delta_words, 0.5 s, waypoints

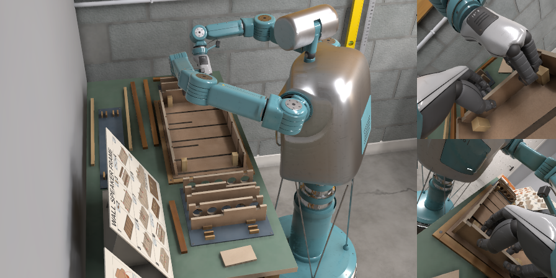R -3 1130 1825, 0 100 -4, 18 -4 -98, 17, tips 15 31 124, 22 63 125, 4 63 125. L -96 1131 1808, 5 100 2, 15 1 -99, 17, tips 15 -30 125, 21 -63 125, 4 -62 125. Base. Camera 1197, 0 61 79, 100 -1 0

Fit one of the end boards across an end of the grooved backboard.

R right 1 up 14 away 1 tipaway 0 open 1t500499500i499500500m500501500 L up 15 near 1 tipaway 0 open 2t500501500i500498500m500498500 B500500500
